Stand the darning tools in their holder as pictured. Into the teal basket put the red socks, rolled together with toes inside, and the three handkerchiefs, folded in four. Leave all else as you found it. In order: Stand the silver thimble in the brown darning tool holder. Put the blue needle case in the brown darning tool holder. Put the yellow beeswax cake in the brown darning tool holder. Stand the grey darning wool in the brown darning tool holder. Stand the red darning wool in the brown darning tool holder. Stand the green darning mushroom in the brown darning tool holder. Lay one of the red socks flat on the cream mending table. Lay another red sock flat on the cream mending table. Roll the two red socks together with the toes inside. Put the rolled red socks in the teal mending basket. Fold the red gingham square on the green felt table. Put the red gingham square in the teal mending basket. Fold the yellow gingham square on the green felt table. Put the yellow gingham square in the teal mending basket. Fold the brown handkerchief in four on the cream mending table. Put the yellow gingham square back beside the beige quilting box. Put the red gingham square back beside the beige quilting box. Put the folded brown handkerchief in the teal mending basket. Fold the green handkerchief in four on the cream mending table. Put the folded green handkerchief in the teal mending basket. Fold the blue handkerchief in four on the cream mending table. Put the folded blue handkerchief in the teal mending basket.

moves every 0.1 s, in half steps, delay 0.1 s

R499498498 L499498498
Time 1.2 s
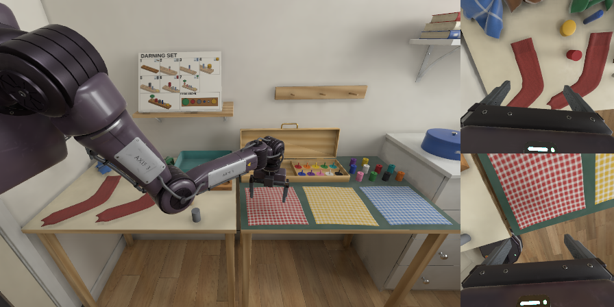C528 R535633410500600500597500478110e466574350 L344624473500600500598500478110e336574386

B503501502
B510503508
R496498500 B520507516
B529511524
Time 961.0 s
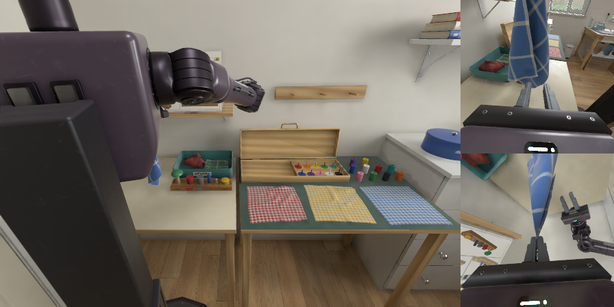C528 R405566462441566546451515414002e517542436 L377617453593536511511500401024e315560376

R500498500518486487500
R498498501519486489500
R497498499519486489500
R497500499520484486500
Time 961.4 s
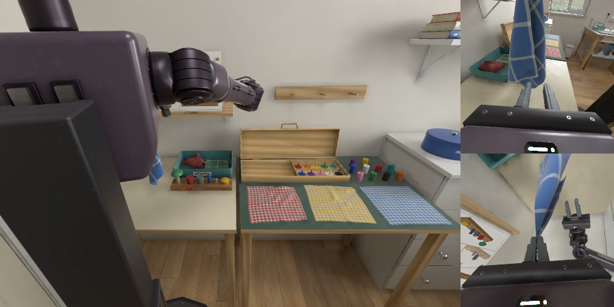C528 R404566463441565548462530413002e516541436 L377617453593536511511500401024e315560376

R497500499520484486500
R500498500520486486500
R500498500520486486500
R498498501519486484500
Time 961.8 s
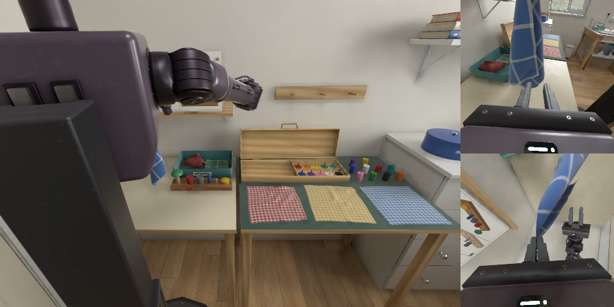C528 R403566463443564551476547415002e516540437 L377617453593536511511500401024e315560376

R498498501519486484500
R499498498517486485500
R499498498518486487500
R500498500516488488500
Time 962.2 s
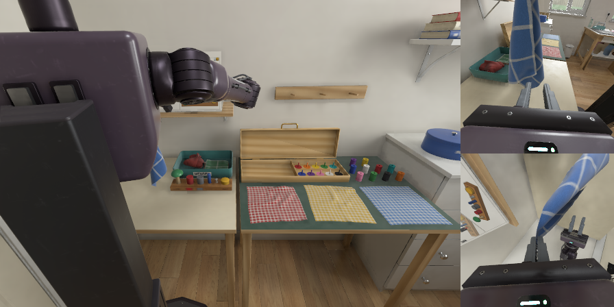C528 R403566464444563554491560420002e514539439 L377617453593536511511500401024e315560376

R500498500516488488500
R500498500513490487500
R500498500512492488500
R499498498508494493500
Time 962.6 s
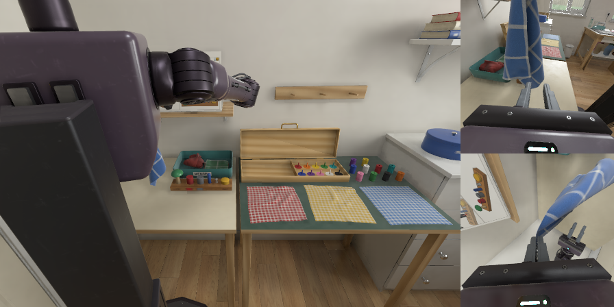C528 R402566464445562556504569428002e513538439 L377617453593536511511500401024e315560376

hold
hold
hold
hold
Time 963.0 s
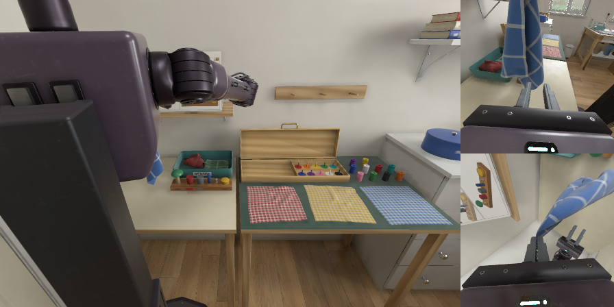C528 R402566465446562557508571430002e512538440 L377617453593536511511500401024e315560376

hold
hold
hold
hold
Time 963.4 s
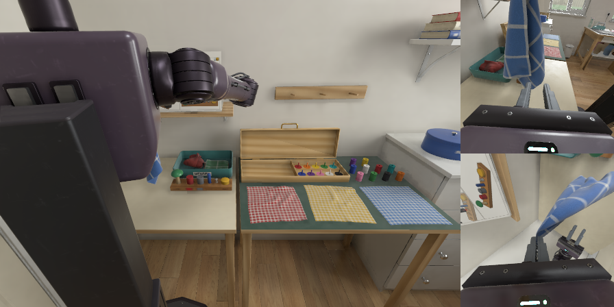C528 R402566465446562557508571430002e512538440 L377617453593536511511500401024e315560376

hold
hold
hold
hold
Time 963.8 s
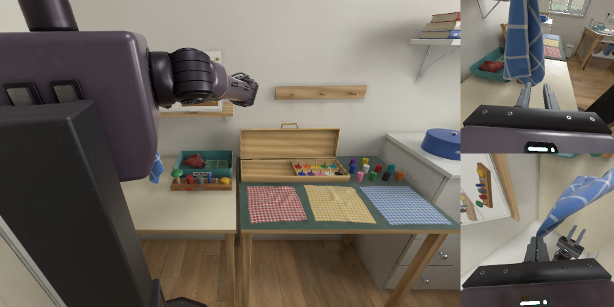C528 R402566465446562557508571430002e512538440 L377617453593536511511500401024e315560376

hold
hold
hold
hold
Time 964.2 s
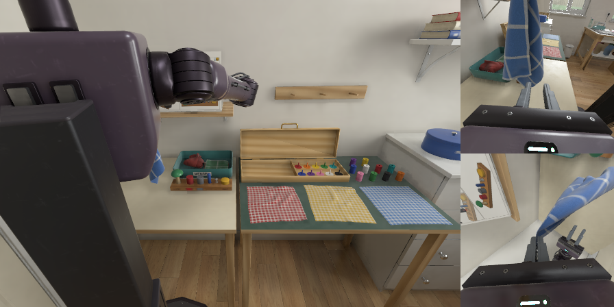C528 R402566465446562557508571430002e512538440 L377617453593536511511500401024e315560376

hold
hold
hold
hold
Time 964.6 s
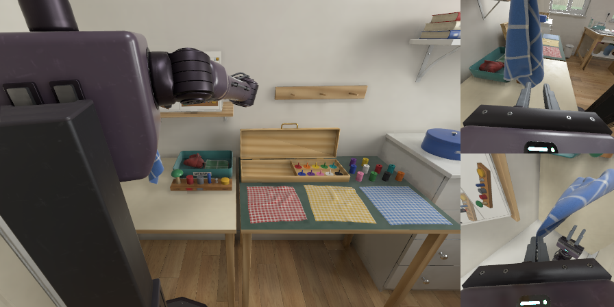C528 R402566465446562557508571430002e512538440 L377617453593536511511500401024e315560376

hold
hold
hold
hold
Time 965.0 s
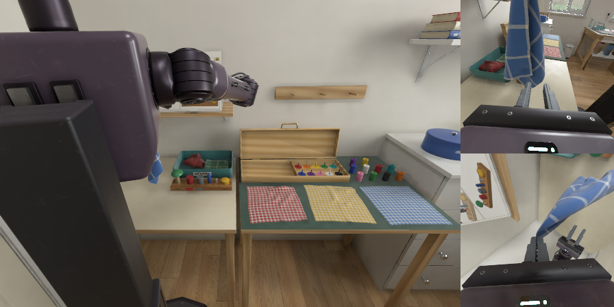C528 R402566465446562557508571430002e512538440 L377617453593536511511500401024e315560376

hold
hold
hold
hold
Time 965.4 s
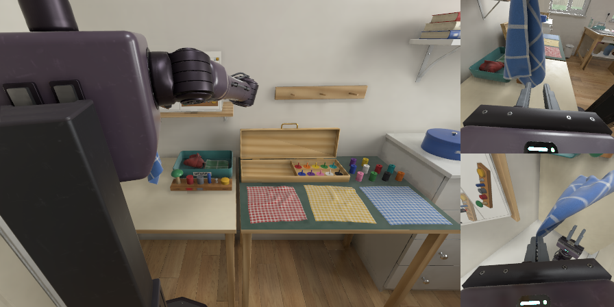C528 R402566465446562557508571430002e512538440 L377617453593536511511500401024e315560376

hold
hold
hold
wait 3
L503500494502494499500
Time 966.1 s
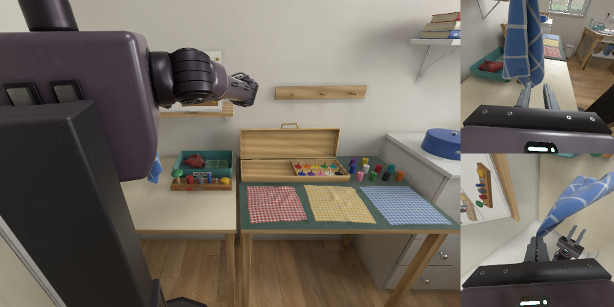C528 R402566465446562557508571430002e512538440 L377617453593536511511500401024e315560376

L503502489502486499500
L503504485502482499500
L503504485502480496500
L504506484502478496500
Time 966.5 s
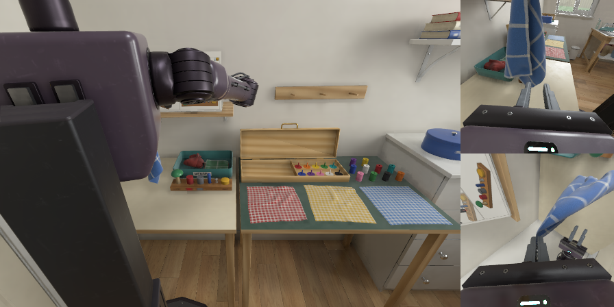C528 R402566465446562557508571430002e513538440 L377617451592535519520501402024e314562368

L505506485503476498500
L507506484503474498500
L509506483502472496500
L510506485502472496500
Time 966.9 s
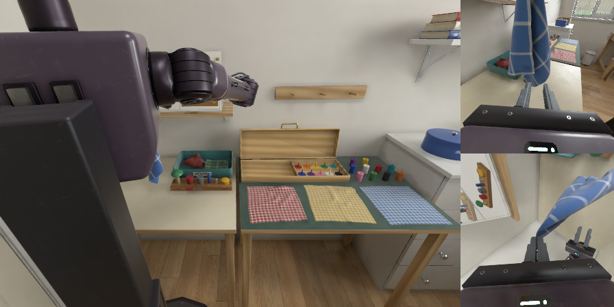C528 R402566465446562557508571430002e513538440 L378619448588533535537502407024e314565353

L511506484503470498500
L514508485505470497500
L516508488505470497500
L520508491504468495500
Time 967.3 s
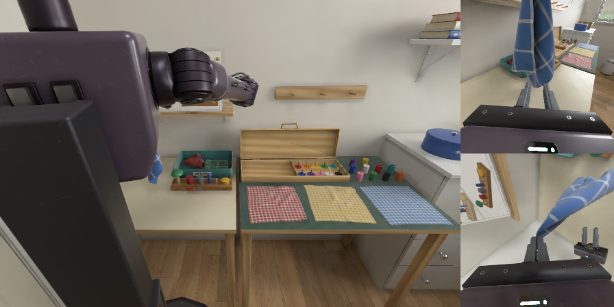C528 R402566464446562557508571430002e513538440 L380621445578530555556503417024e317567338

L521508492502466496500
L523506496503468498500
L522504498505468497500
L522504501505468497500
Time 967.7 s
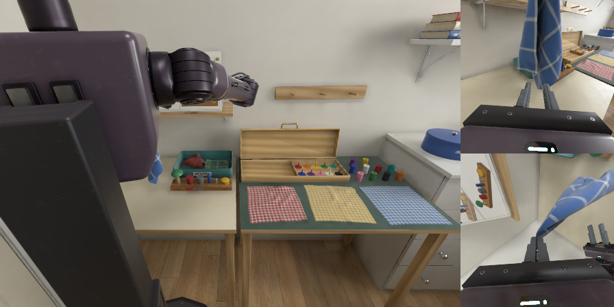C528 R402566464446562557508571430002e512538440 L384623444564526573575503433024e325571326

L523504503502468496500
L524504505502468496500
L522502506503470498500
L519502505503472498500
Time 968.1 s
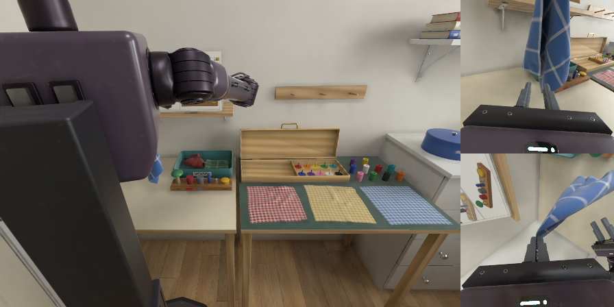C528 R402566465446562557508571430002e512538440 L388624445545523586588502453024e337576318

L517502506503472498504
L517502506503474498500
L517500506502476496500
L515500505502476496500
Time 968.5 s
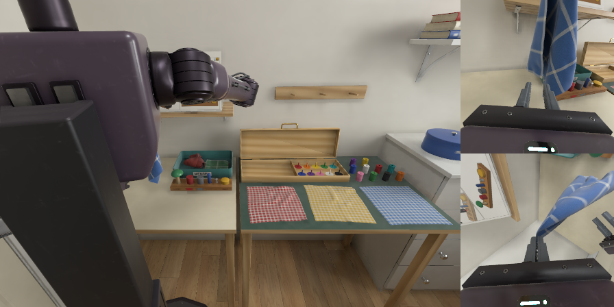C528 R402566465446562557508571430002e512538440 L392624446526520594596502473024e351580315

L514500504503478498500
L511500503502482499500
L509500504502486499500
L505500501502490499500
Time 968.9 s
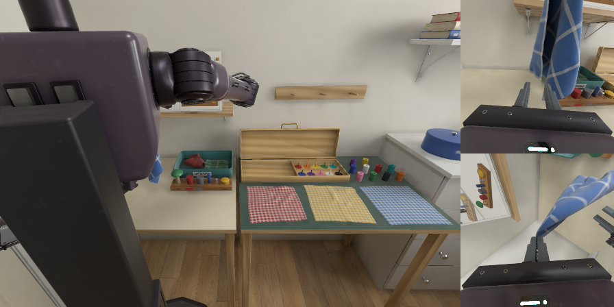C528 R402566465446562557508571430002e512538440 L395625448511518598599500488028e363582314

L500498500500496500500
L499498498500500500503
hold
hold
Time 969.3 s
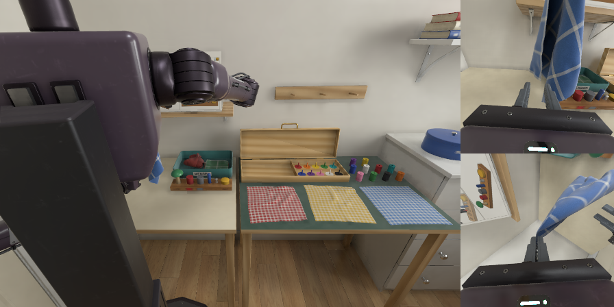C528 R402566465446562557508571430002e512538440 L396625448507518598600500493028e366582314

hold
L499498498500500500494
hold
hold
L501500497500500500504
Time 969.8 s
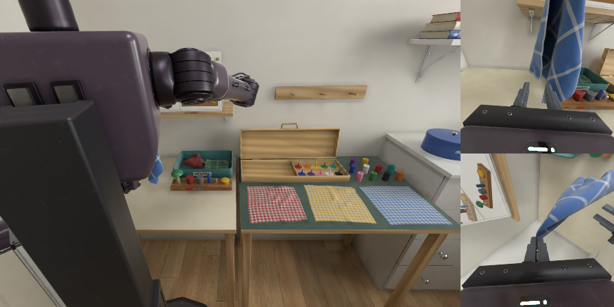C528 R402566465446562557508571430002e512538440 L396625448507518598600500493031e366582314

hold
L499500498
hold
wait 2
L501500509500508500505
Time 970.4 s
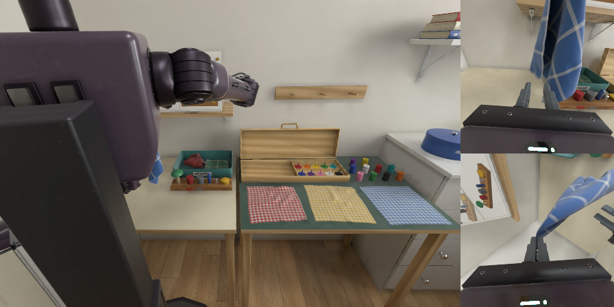C528 R402566465446562557508571430002e512538440 L396625448507518598600500493025e366582314

L502504522500516500500
L498506529500520500500
L501506530500520500500
L503504528502514499500
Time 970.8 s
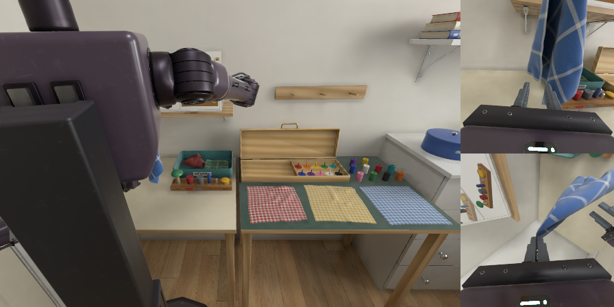C528 R402566465446562557508571430002e512538440 L396626453517518597599500483030e361584319

L506504526
L508502525
L510502524
L507502524
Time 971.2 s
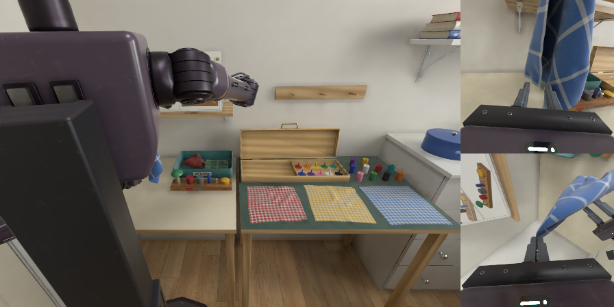C528 R402566465446562557508571430002e512538440 L397627459523517596597500477030e359586325

L505504520
L502502515
L503500510
hold
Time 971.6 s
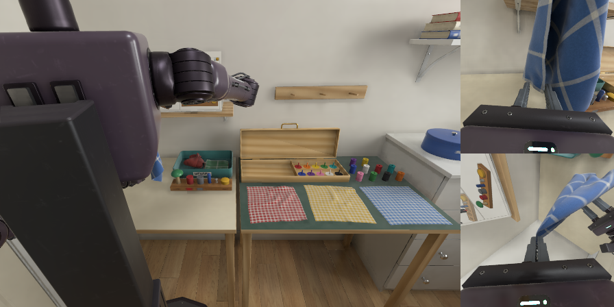C528 R402566465446562557508571430002e512538440 L398628464523517596597500477030e361588330

L502500499
hold
hold
hold
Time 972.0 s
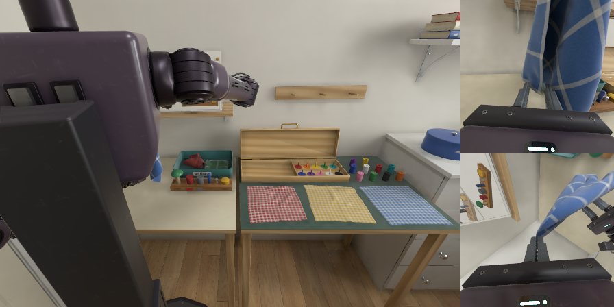C528 R402566465446562557508571430002e512538440 L399628465523517596597500477030e361588331

hold
L498498497
hold
L499498498
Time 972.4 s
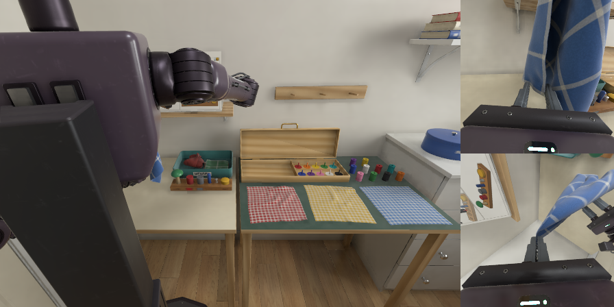C528 R402566465446562557508571430002e512538440 L399628465523517596597500477030e361588330

hold
hold
hold
hold
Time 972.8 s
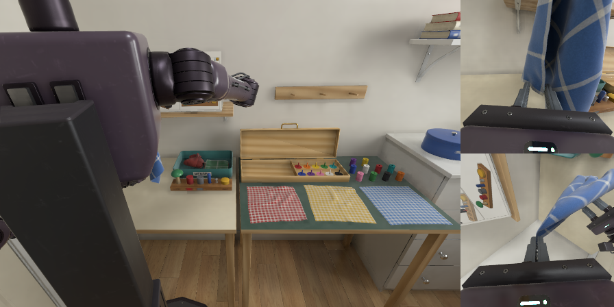C528 R402566465446562557508571430002e512538440 L398628465523517596597500477030e361588330

hold
hold
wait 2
L497498495500494500486
L495496491500488500490
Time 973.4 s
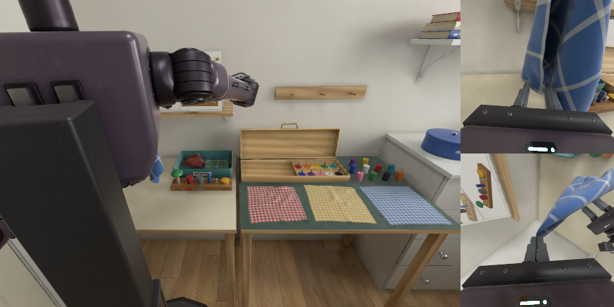C528 R402566465446562557508571430002e512538440 L398628465522517596597500478030e361588330

L495496491500486500477
L496496493500488500500
L497498495500492500500
hold
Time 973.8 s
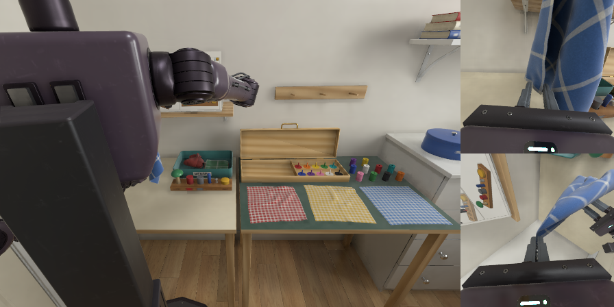C528 R402566464446562557508571430002e512538440 L397627464513517598599500486020e366588328

hold
L499500498500500500495
hold
hold
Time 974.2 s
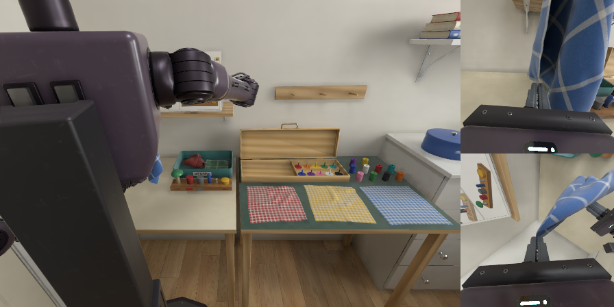C528 R402566465446562557508571430002e512538440 L397628464513518598599500487002e366588328

hold
hold
hold
hold
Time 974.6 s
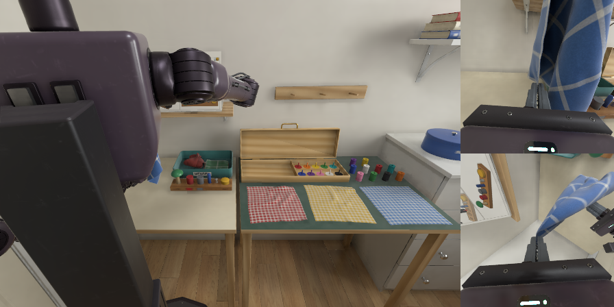C528 R402566465446562557508571430002e512538440 L397628464513518598599500487002e366588328

hold
hold
hold
hold
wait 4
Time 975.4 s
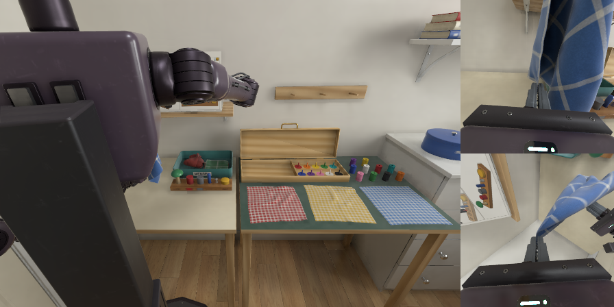C528 R402566465446562557508571430002e512538440 L397628464513517598599500487002e366588328

hold
hold
hold
hold
hold
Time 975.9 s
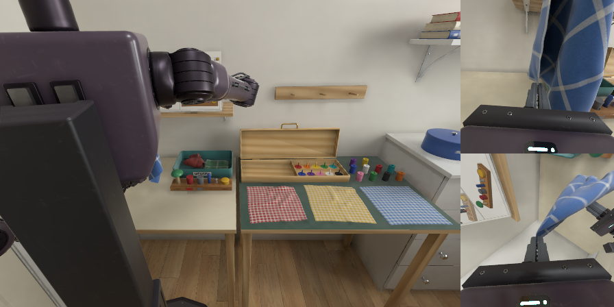C528 R402566465446562557508571430002e512538440 L397628464513517598599500487002e366588328

hold
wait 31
R505500497499500503500 L492496498500502504500
R511500496497498506500 L482494497500506507500
R515500494496498509500 L475492496501508509500
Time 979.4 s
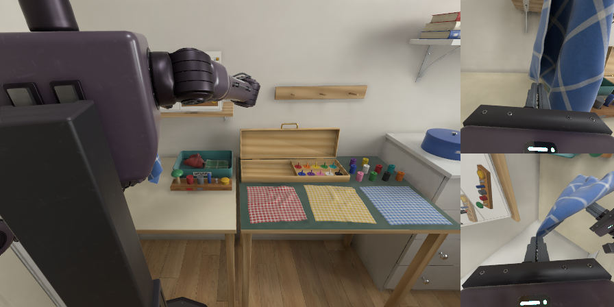C528 R403566465445561556507571430002e514538439 L396627464513518597599502486002e366588328

R515502494496498509500 L474492495501508509500
R513502495496498509500 L472490496501506509500
R513502495496498509500 L472490496501508509500
R515506494494496510500 L472488496502508511500
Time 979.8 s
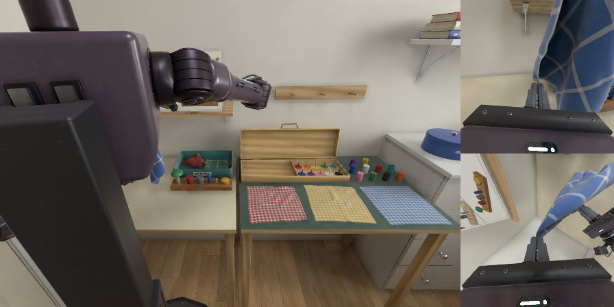C528 R406567464440559553503569427002e522539433 L390626463517519597598509481002e359587327

R515508494494496510500 L470488497502508511500
R515508494494498510500 L470486497502510511500
R515508494493498511500 L470484497500510512500
R515510494494496513500 L469484495500510512500
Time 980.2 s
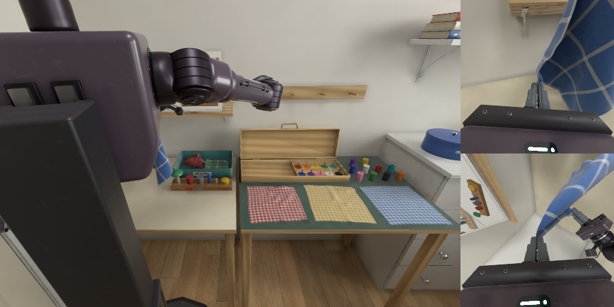C528 R410569463434557549499565424002e531538426 L384623463523520595595517474002e350585327

R515510494494496513500 L469482495501510513500
R515512494494498513500 L469478495501510513500
R515514494494498513500 L472478496501510513500
R515518494494496513500 L472478496501510513500
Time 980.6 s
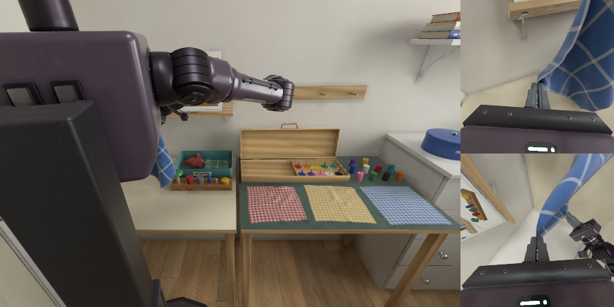C528 R413572462428552545495561421002e538537419 L377619462528522594591526467002e341581326

R513518495494496513500 L472474496501512513500
R511520496494498513500 L472472496501512513500
R510520494494498513500 L472472496501510513500
R508522493492498514500 L474472495501512513500
